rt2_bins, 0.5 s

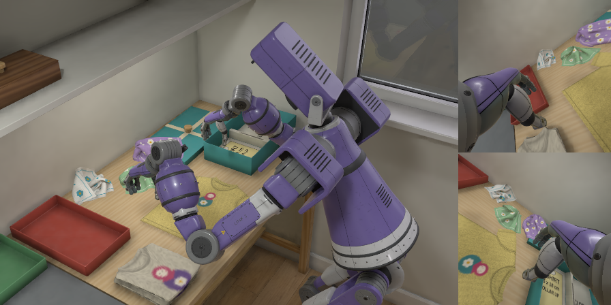R 540 -123 193, 0 0 -100, 100 0 0, 66, tips 15 6 124, 21 87 126, 4 87 125, -12 87 122. L 533 273 214, 0 0 -100, -100 0 0, 66, tips 15 -6 124, 21 -87 125, 4 -87 125, -12 -87 122. Base. Camera -424 1304 1281, 44 -70 -55, -85 -53 0

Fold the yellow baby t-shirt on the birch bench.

0 149 140 96 128 128 128 129 128 132 128 128 124 128 128 123 128 128 123 128 153 95 86 128 128 128 129 128 124 128 128 132 128 128 133 128 128 133 128 128 128 128
